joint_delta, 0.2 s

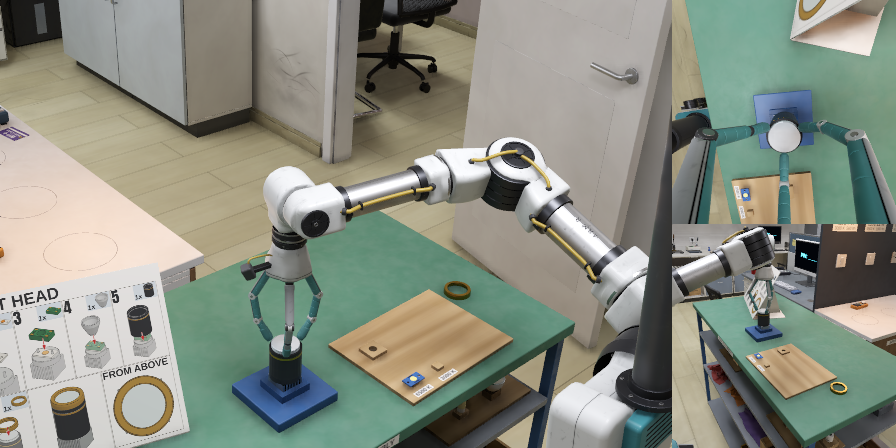R joints 116 9 -103 82 113 -83 108, 626 73 132, -1 3 -100, 78 -62 -2, 51, tips 0 -31 199, 27 16 199, -28 17 199. Torso joints 288. Base. Camera -357 993 1170, 59 -62 -51, -71 -71 4

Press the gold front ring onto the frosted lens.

R499501499502499501500510t500495500i505503500m496503500 B500500500
